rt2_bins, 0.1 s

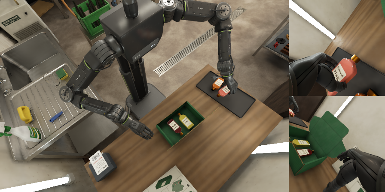R 424 -291 173, 32 10 -94, 89 29 34, 81, tips 13 -11 103, 18 89 104, 4 90 105, -11 90 102, -24 88 86. L 573 308 78, 2 14 -99, -99 15 0, 47, tips 13 -10 105, 17 -69 105, 3 -69 105, -11 -69 102, -23 -65 92. Base. Camera 584 -332 945, -38 21 -90, 65 75 -10

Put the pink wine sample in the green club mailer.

0 128 128 128 128 128 128 0 128 128 128 128 128 128 128 128 128 128 128 128 128 128 128 122 113 131 128 128 112 154 128 128 128 128 128 128 128 128 128 128 128 128 128 128 128 128 128 128
